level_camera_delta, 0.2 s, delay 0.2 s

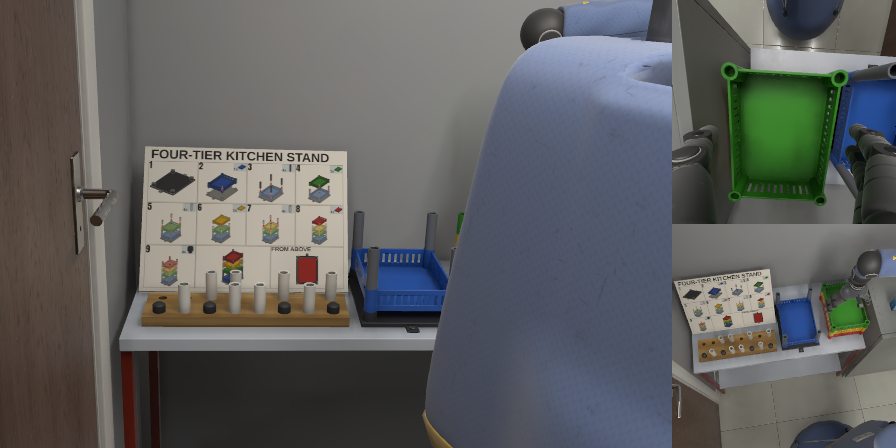R 385 454 1467, 0 100 0, -100 0 -9, 152, tips 0 -96 174, 15 94 176, -15 95 176. Camera 641, 2 31 95, 100 -5 0

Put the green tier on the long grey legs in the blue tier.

R500512509500500500500t500500500i500500500m500500500
